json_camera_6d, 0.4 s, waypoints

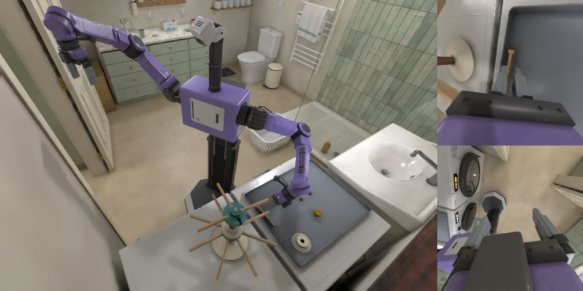R -558 -280 882, -4 71 70, -88 -35 31, 94. L 252 307 1071, -56 61 57, 73 2 69, 16. Base. Camera 1022, 4 -71 -70
{"right": {"position": [-0.558, -0.280, 0.882], "rotation": [-0.465, 0.610, -0.642, -0.885, -0.350, 0.307], "gripper": 0.094}, "left": {"position": [0.252, 0.307, 1.071], "rotation": [-0.405, -0.793, 0.456, 0.726, 0.025, 0.688], "gripper": 0.016}, "base": [0.000, 0.000, 0.000]}

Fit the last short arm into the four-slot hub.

{"right": {"position": [-0.558, -0.280, 0.882], "rotation": [-0.464, 0.610, -0.642, -0.885, -0.349, 0.308], "gripper": 0.094}, "left": {"position": [0.236, 0.336, 1.088], "rotation": [-0.403, -0.797, 0.450, 0.729, 0.018, 0.684], "gripper": 0.016}, "base": [0.000, 0.000, 0.000]}
